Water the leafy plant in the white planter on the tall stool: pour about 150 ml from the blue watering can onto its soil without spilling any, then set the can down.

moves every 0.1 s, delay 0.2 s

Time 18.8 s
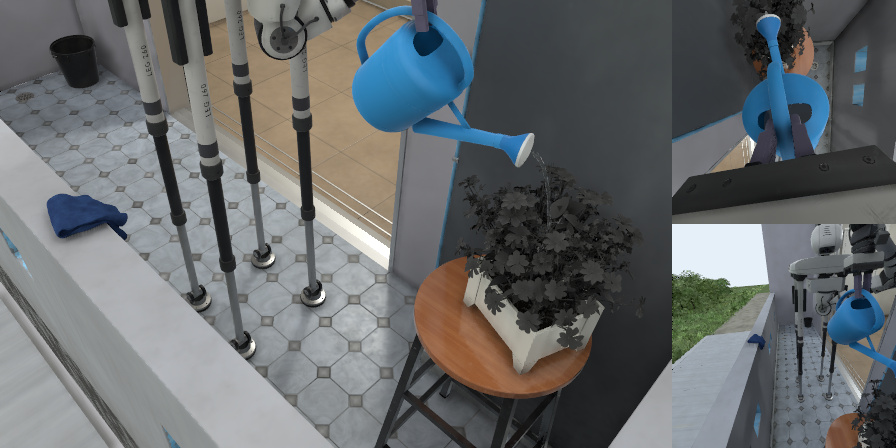C543 R537608489519597486441500419020e548599571

R500498501
R503500499500500499500
R506502496499500498500
R508504494498500498500
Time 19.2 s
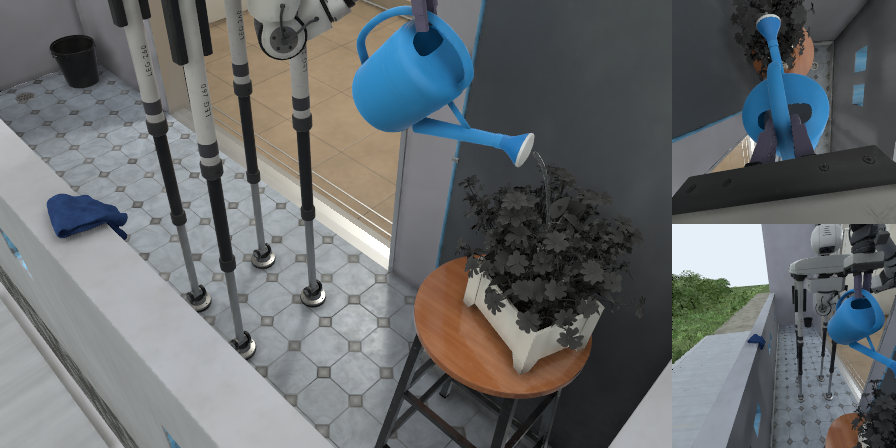C543 R537608489519597486441500419020e548599571

R508506494498500498500
R508507494498500497500
R507507495497500496500
R503505498497500497500
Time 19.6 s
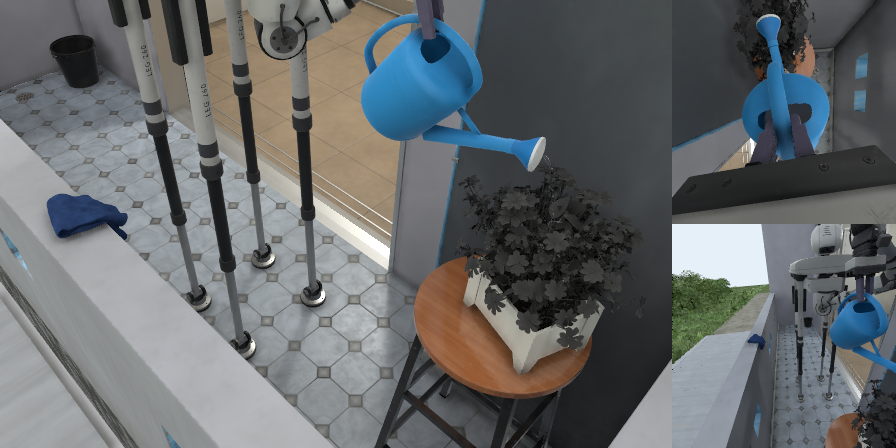C543 R541611487523596483441500419020e549601572

R498502502499500497500
R495500504499500497500
R494500504497500496500
R494500505496500495500
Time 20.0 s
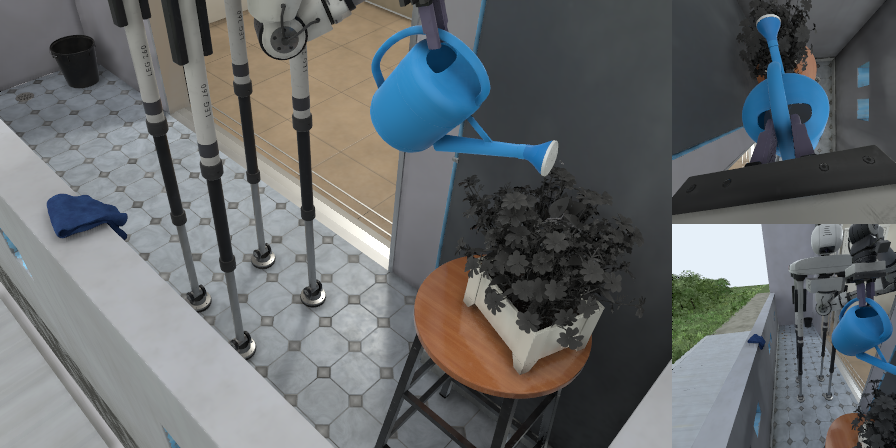C543 R542614486528594480441500419020e550603573

R493500505496500495500
R493497502498501496500e498497506
R492492498499502499500e497493500
R489486495500503500500
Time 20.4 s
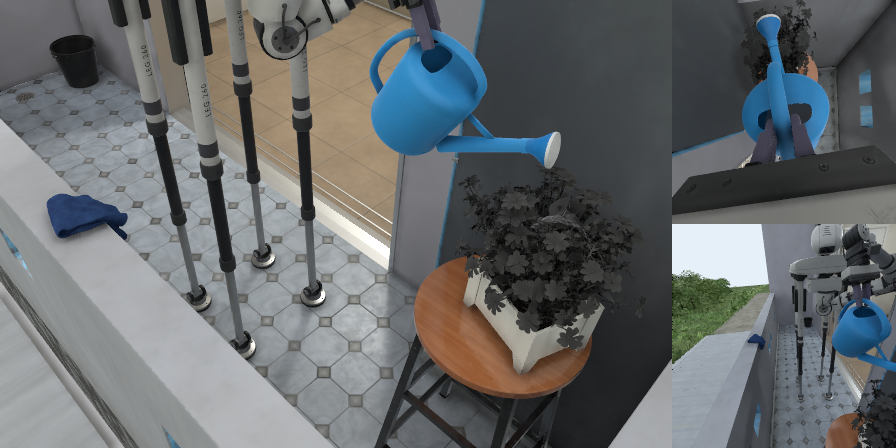C543 R540615487535590475441500419020e550604577

R485482492499504499500
R481477490499505498500
R476474487499507499500
R471471484499510499500
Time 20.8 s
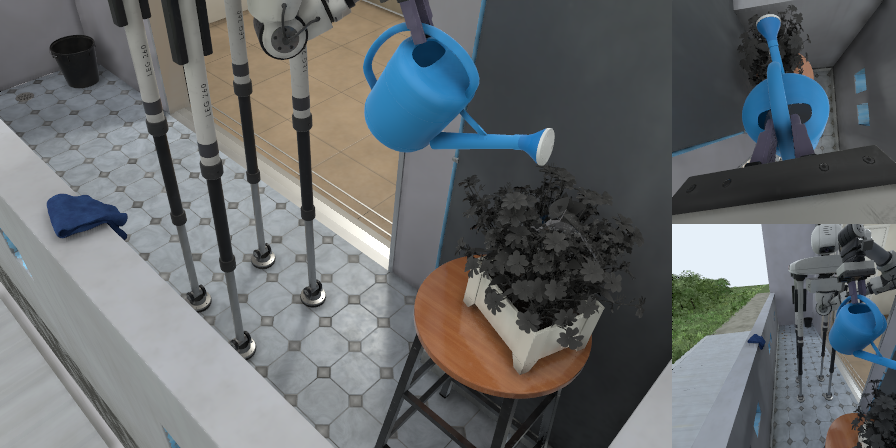C543 R535611485535590473438500422020e549600575

R466471480498512498500
R463474477498514498500e489482475
R461478475498515498500e489484474
R460485474497516498500e491489473
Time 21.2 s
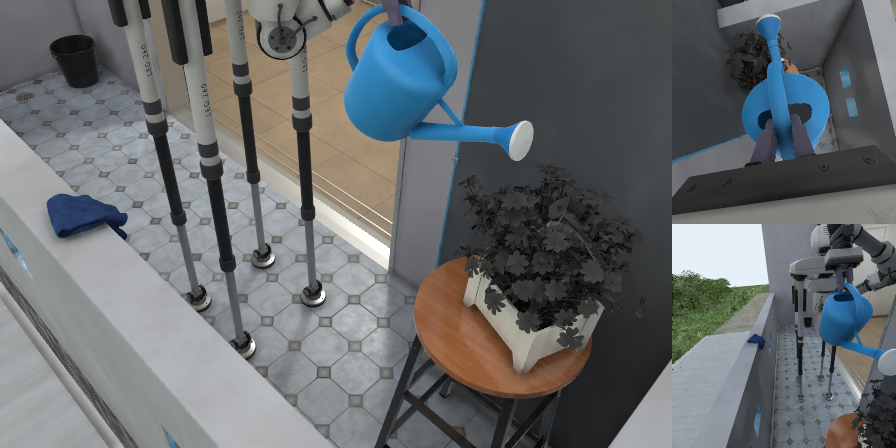C543 R524600478532589467427500431020e546594565

R461491474497517498500e493494473
R463496474497517498500e495497474
R464500475497517498500
R464504476497517498500e501511465
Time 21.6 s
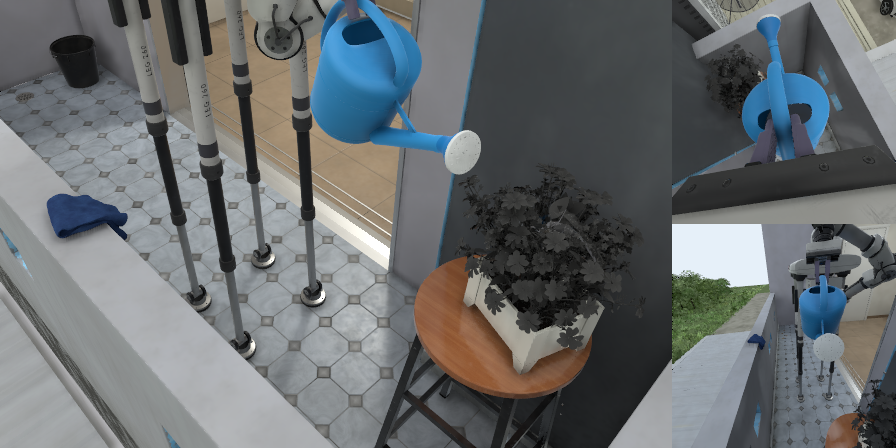C543 R509594469526587459415500448020e542589553

R465508476497518499500e502517462
R466511475497518499500
R466512476497517499500
R466512478496517499500
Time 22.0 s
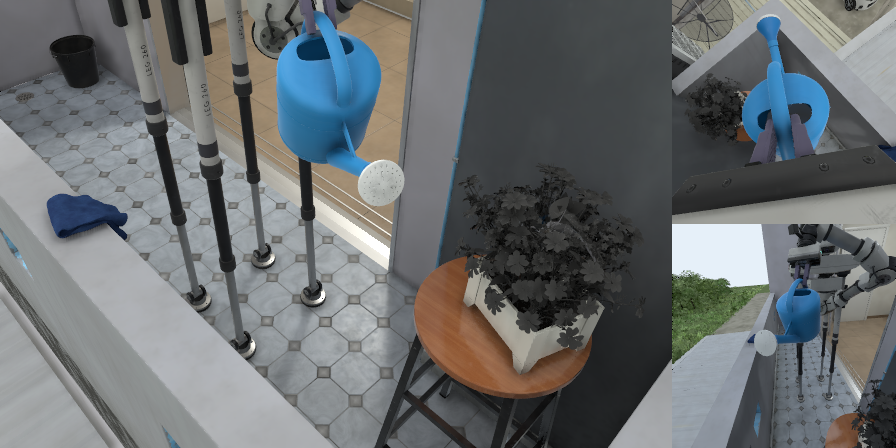C543 R491596457514585449403501474020e541592539

R466514478496517500500e499525465
R466516478496517500500e498528463
R466518478497517501500e496523470
R466518479497517501500e496519476
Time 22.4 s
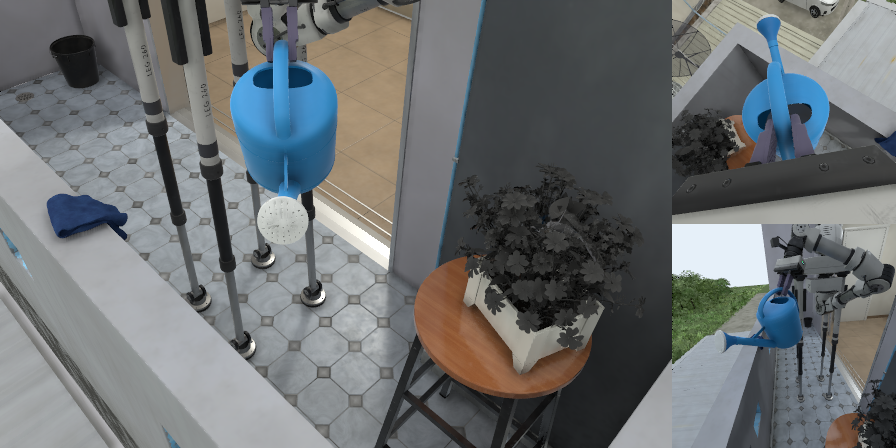C543 R477603446501581442400501500020e541600526

R466519480496517501500e495520477
R467521480496517501500e495521478
R467523480496517501500e494522479
R467524481496517501500e493524479
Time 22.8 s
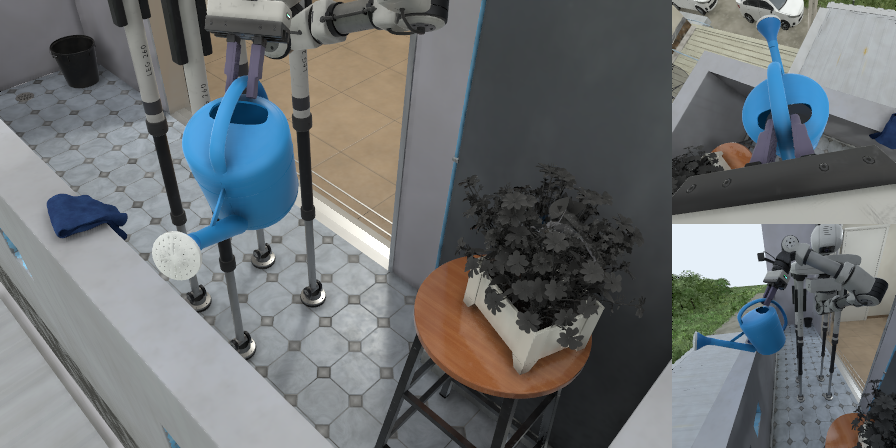C543 R462612437485578440403500525020e539609514

R467525482496517502500e493526480
R468527482497516502500
R469528482497516502500
R470528483497515503500
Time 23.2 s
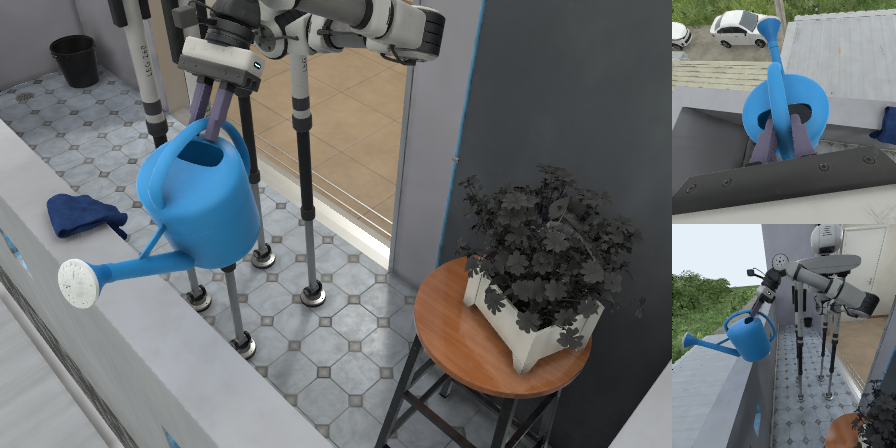C543 R447623428468575442413501549020e536620505

R472527485497514503500
R476526488497512503500e492524489
R482524490497510502500
R489522493498506502500
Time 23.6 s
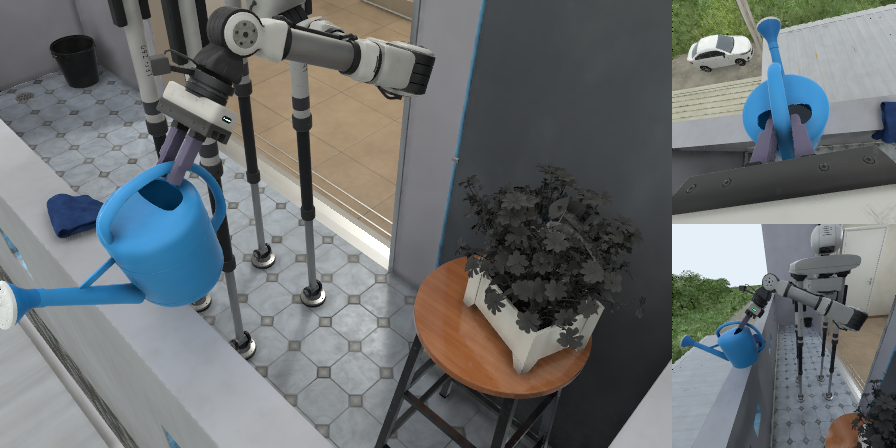C543 R434636421453571448426500567020e531633496

R494521497499504502500
R497519500
R500516500
R501511501
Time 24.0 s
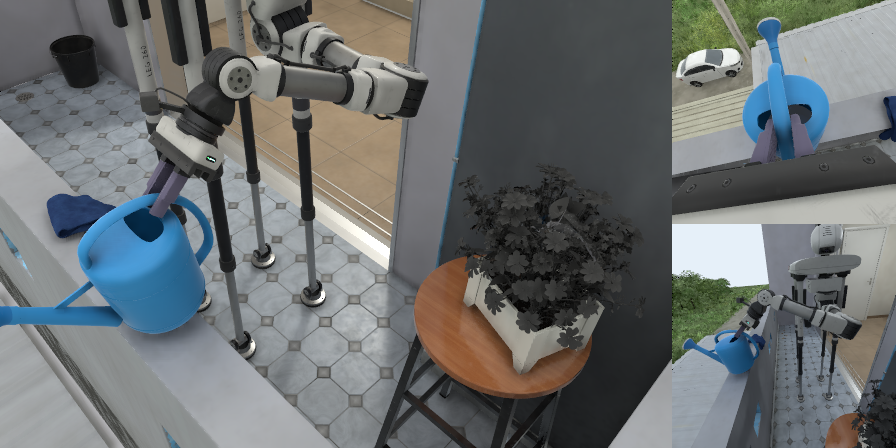C543 R428647417446569452434500575020e529641494

R501507501
R502505502e504505504
R503507503499500501500e505505505
R505508504499500501500e507506507
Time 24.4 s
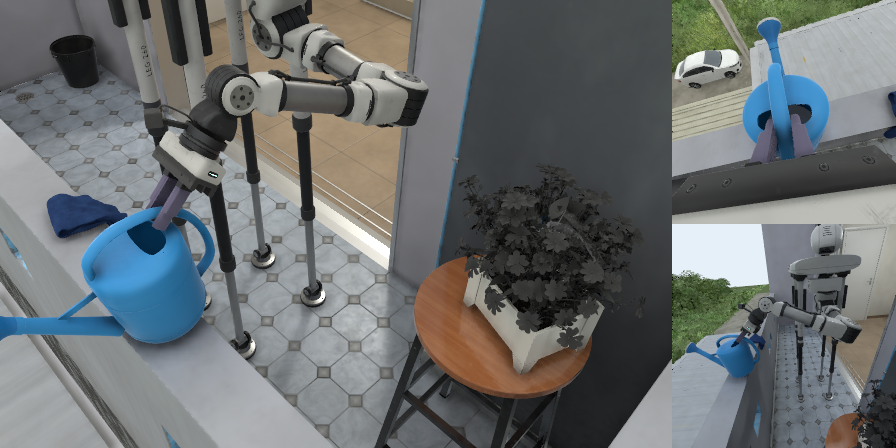C543 R428653417446569452434501575020e529645494

R506509505500500501500e508508508
R506509505501500500500
R506509505501500500500
R505509505
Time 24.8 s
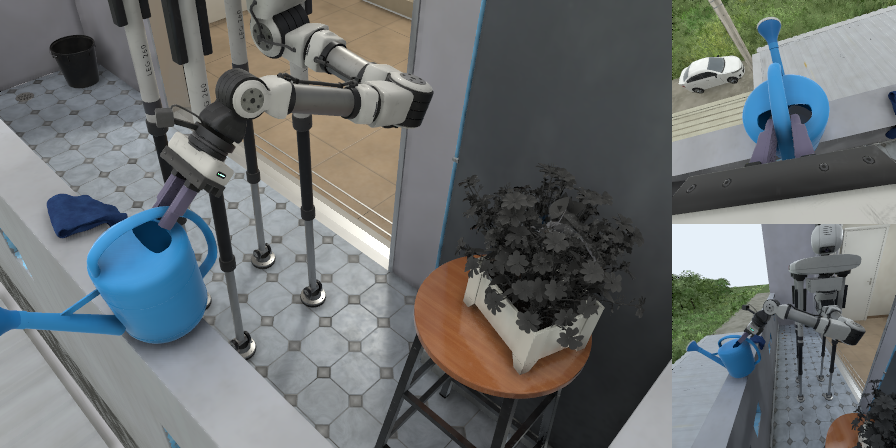C543 R430654419443565449434501575020e533649498

R504509504501500499500
R502507503
R500506501
hold
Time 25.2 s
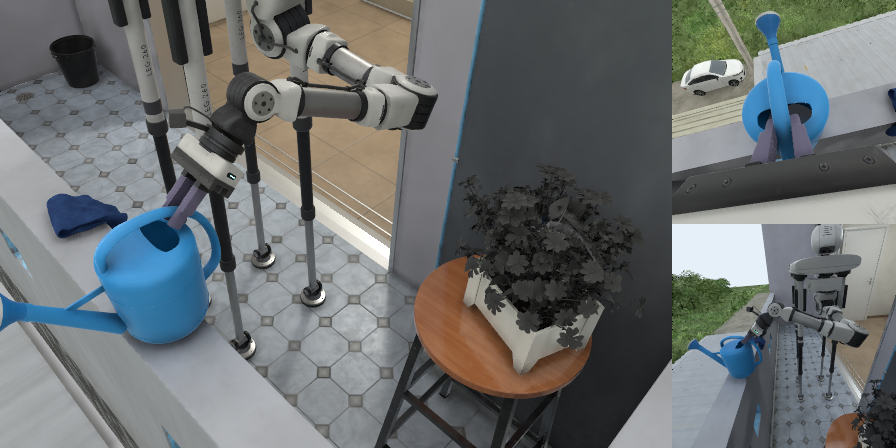C543 R433656421442563448434501575020e535652501

hold
R498507499502501498532
hold
hold
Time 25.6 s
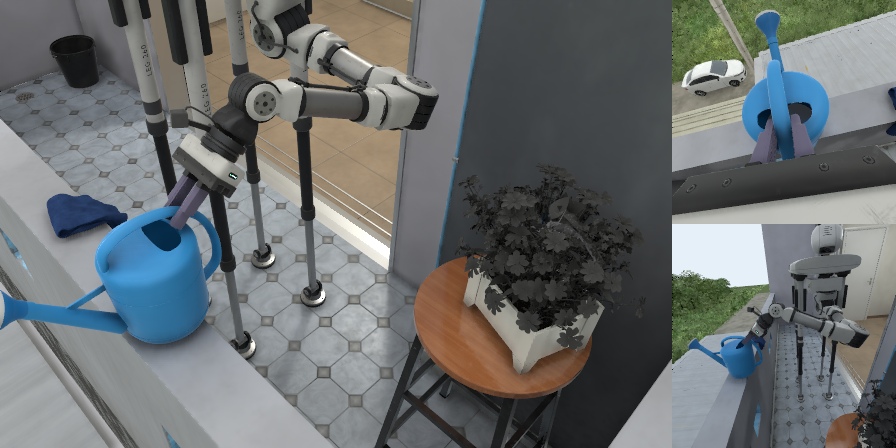C543 R433656421442563448434501575020e536652501

hold
R498507500
hold
R498505499502500499500
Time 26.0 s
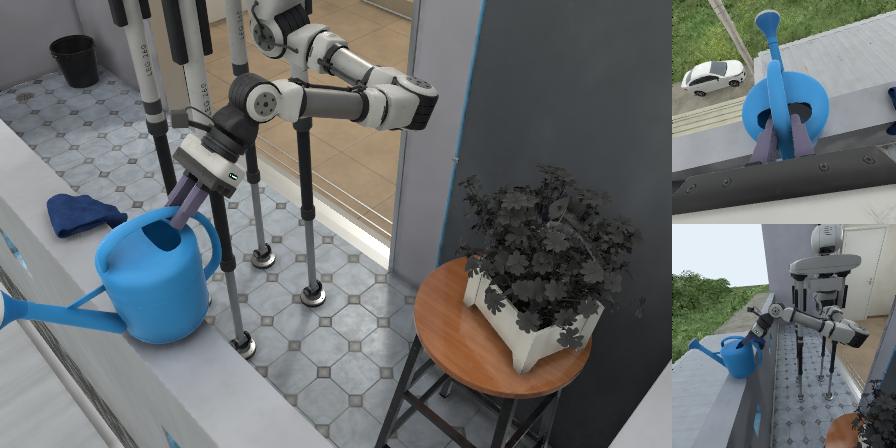C543 R433656421442563448434501575020e536652501

R500501500
hold
hold
R502499501
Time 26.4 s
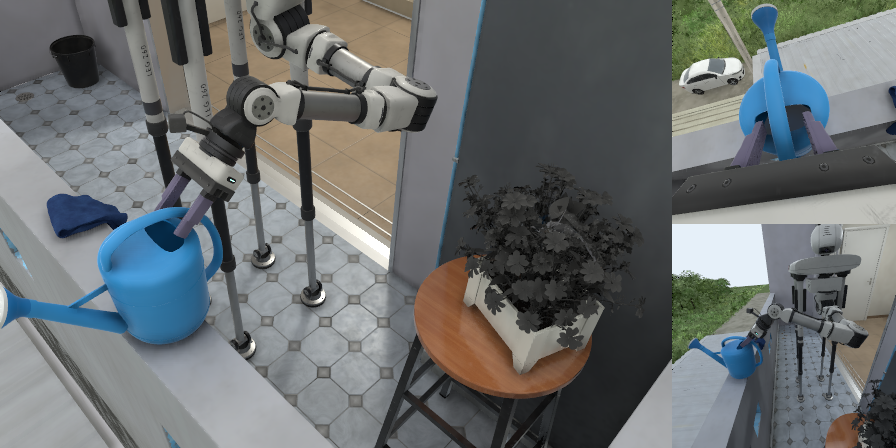C543 R433657421442564449434500575052e535652501

R504496503
R508491507
R511486510500500499500
R511483510502500498540
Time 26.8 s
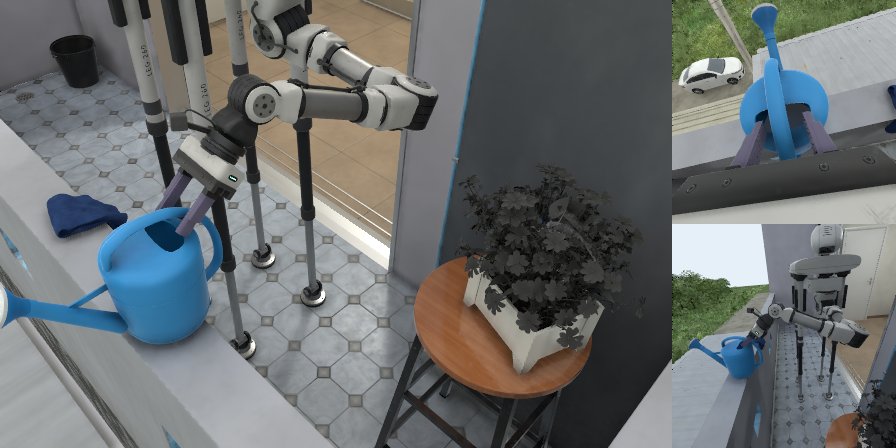C543 R433657422443564449434500575052e536652501

R507481507504500496540e501475499
R503479502506500493540
R498479497508500490540
R494479495510500489540
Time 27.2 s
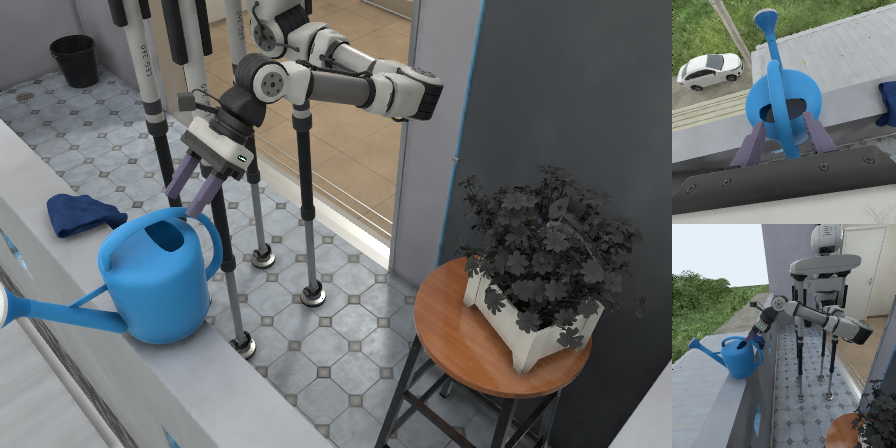C543 R437650426445567451434500575052e538646503

R493479494510500489540
R493481494509500490529
R494484495507500492500
R495488496506500494500
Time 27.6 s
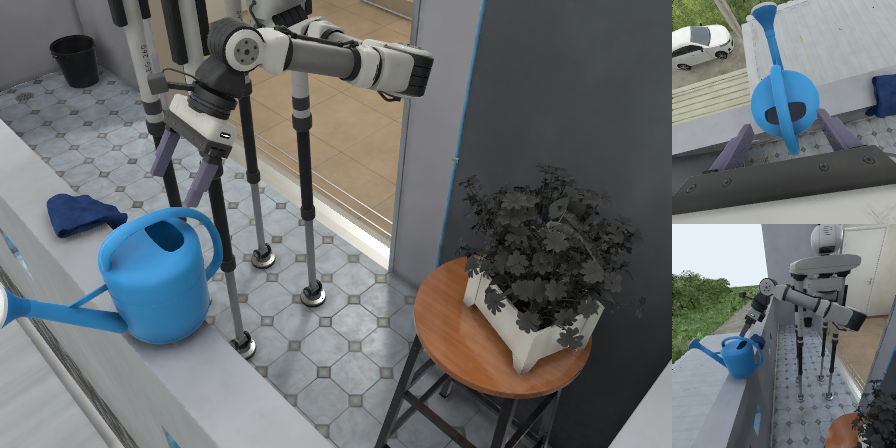C543 R436642424454579460434500575088e529630495

R497492497504500495500
R498496498
hold
hold
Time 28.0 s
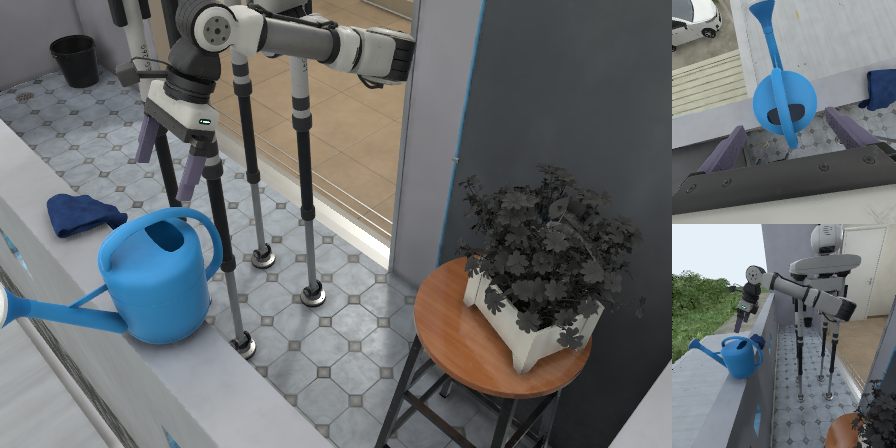C543 R434635422464588469434500576110e521621490

hold
hold
hold
hold
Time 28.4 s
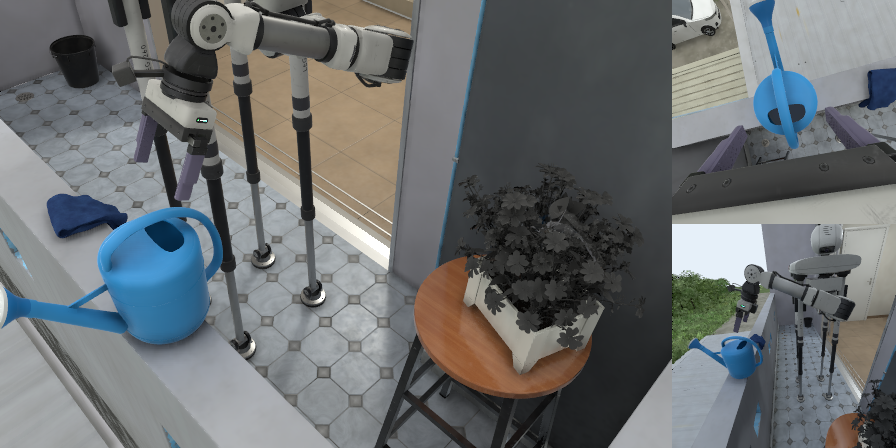C543 R433635422465588469434500576110e520621490

hold
hold
hold
hold
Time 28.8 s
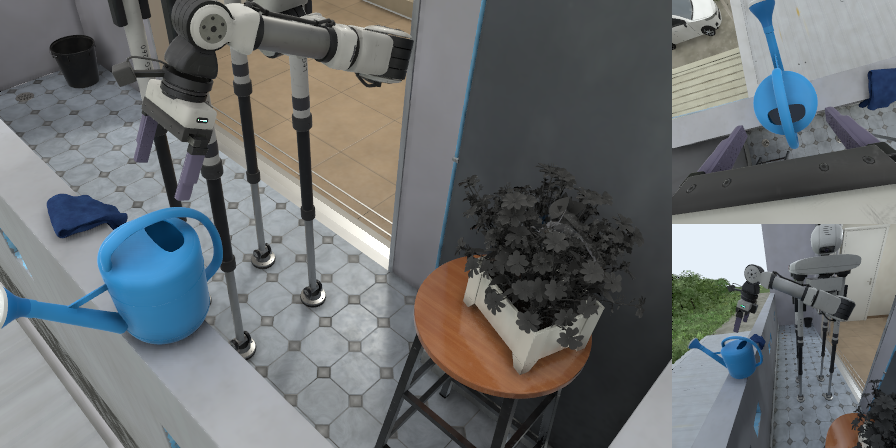C543 R433635422465588469434501575110e520621490

hold
hold
hold
hold
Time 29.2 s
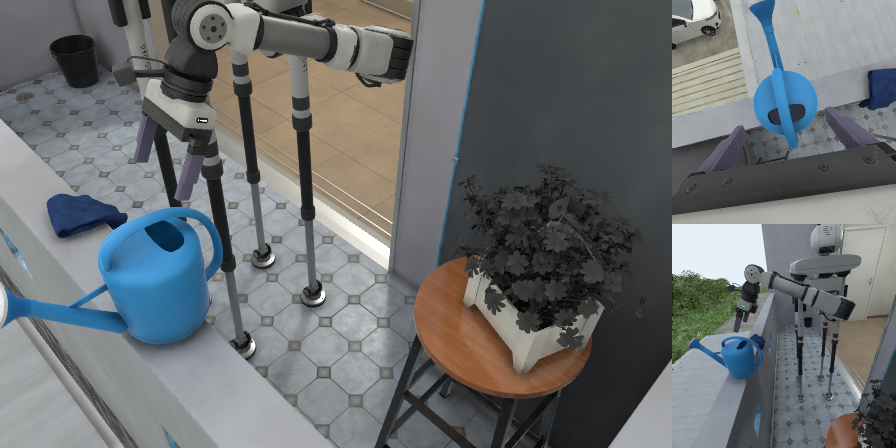C543 R433635422465588469434501575110e520621490

hold
hold
hold
hold
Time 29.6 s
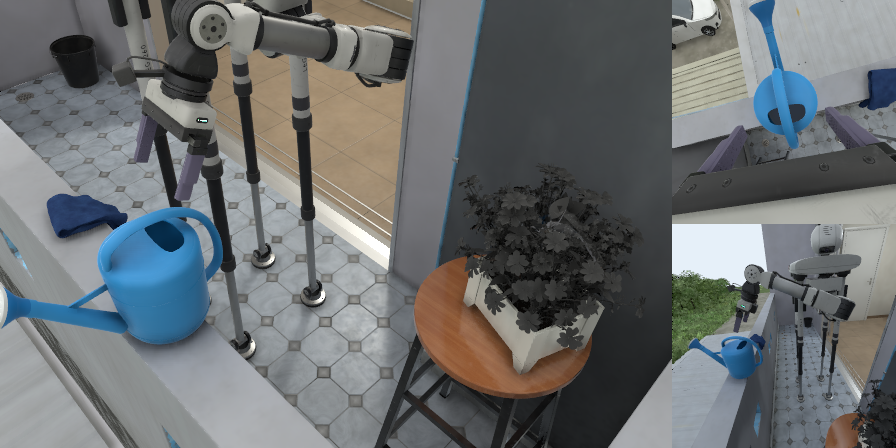C543 R433635422465588469434501575110e520621490

done
